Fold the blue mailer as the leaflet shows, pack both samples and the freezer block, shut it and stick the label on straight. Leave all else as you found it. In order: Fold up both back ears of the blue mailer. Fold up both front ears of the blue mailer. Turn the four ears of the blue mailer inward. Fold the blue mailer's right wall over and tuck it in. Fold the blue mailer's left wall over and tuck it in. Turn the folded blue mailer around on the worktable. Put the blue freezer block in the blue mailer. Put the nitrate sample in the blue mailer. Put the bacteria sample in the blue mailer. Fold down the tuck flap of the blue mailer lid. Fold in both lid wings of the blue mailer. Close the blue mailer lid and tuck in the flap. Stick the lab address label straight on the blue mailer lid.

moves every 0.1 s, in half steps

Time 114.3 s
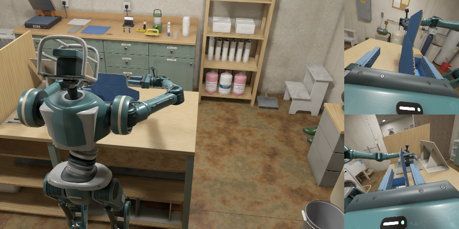C534 R438722674401500510510500599045e507703598 L378741685599500489489500401110e307736618

hold
hold
R478500505497502500500
R457500506497502500485
R453500504
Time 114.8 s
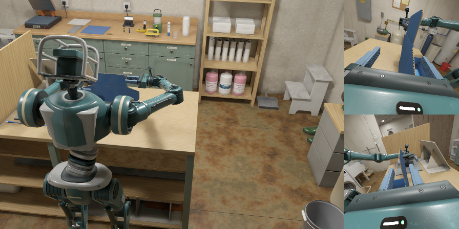C534 R433722675401500511511501599035e506704599 L378741685599500489489500401110e307736618

R463500504500500500460
R478500502
hold
hold
hold
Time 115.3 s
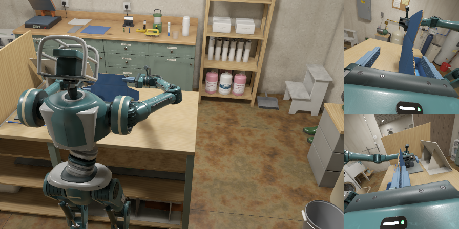C534 R429722675401500511511501599002e504704600 L378741685599500489489500401110e307736618

hold
R500500497504500499500
R499502476529500498500
R497504454555500495500
R496508447566500493500e535510460
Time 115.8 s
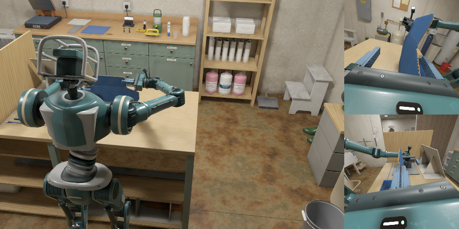C534 R428722669401500511511474596002e508705596 L378740685599500489489500401110e307736618

R497512451569500494500e528514465
R497516461571500492500e520522471
R498518468571502492500e514524479
R499520476571502492500e511524481
R499522483569500494500e506534482
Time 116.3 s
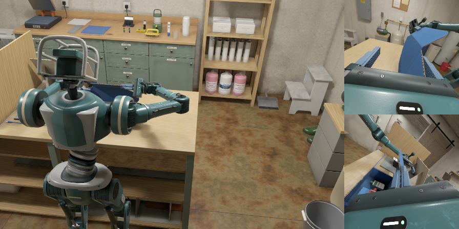C534 R427727659401500511507420560002e514710589 L378741685599500489489500401110e307736618

R498522488567500495500e500546484
R498522491565500495500e495564484
R498518494559500497500e484588480
R499516496552500497500e470606478
R502514499549500497500e454612478
